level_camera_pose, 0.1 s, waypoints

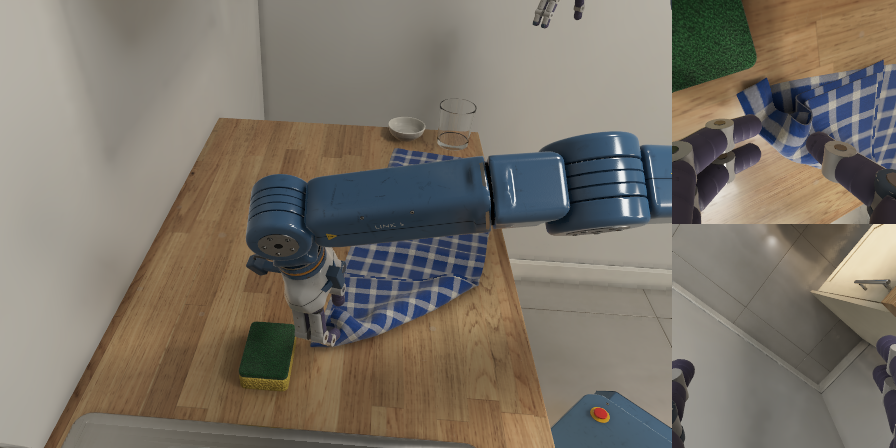R 533 419 1384, -4 100 -6, -79 -7 -61, 126, tips 0 -75 146, 12 74 147, -12 74 147. L 7 584 575, 24 92 31, 32 -37 87, 32, tips 0 25 145, 12 -24 147, -12 -24 147. Camera 646, 1 60 80, 100 -2 0
R633605596496600494421493439126t500500500i500500500m500500500 L502646394524592531532463587032t500500500i500500500m500500500

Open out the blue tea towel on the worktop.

L504643400523595520518476595033
